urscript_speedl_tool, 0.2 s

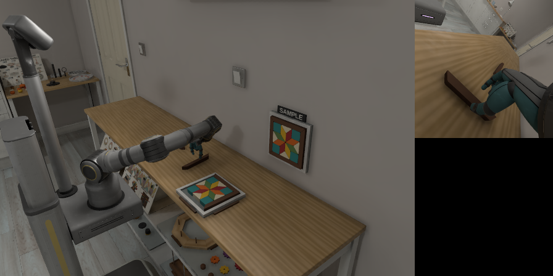R -88 715 1277, -1 100 2, -68 -3 73, 24, tips 13 14 104, 13 65 105, 6 37 63. Base. Camera 764, -2 44 90, 100 5 0

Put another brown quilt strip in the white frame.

speedl(in_tool([0.005, 0.003, 0.047, -0.03, 0.03, 0.00]), a=5)
rq_move(201)
set_thumb([0.001, 0.024, -0.001])
set_index([0.000, -0.025, 0.000])
set_middle([0.000, 0.000, 0.000])
set_base([0.000, 0.000, 0.00])
